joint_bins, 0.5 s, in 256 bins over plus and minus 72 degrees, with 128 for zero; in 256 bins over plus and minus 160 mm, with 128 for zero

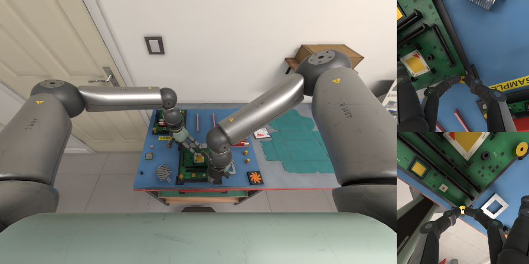R joints 98 12 -124 129 -64 -15 -115, 328 -83 61, 6 -6 -100, 73 -68 8, 5, tips 0 -12 145, 23 103 129, 0 10 145, -23 102 129. L joints 86 26 -106 97 -69 -1 43, 488 88 60, -5 -9 -100, 46 88 -10, 5, tips 0 12 144, 23 -102 130, 0 -11 147, -23 -103 129. Torso joints 770. Base. Head 0 54. Camera 126 1 687, 59 0 -81, 0 -100 0

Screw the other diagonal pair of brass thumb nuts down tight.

121 135 137 123 121 136 228 12 128 128 128 128 128 128 128 129 130 128 128 128 140 115 110 121 133 143 25 10 128 128 128 128 128 128 128 128 128 128 128 128 129 128 128 128 128 128
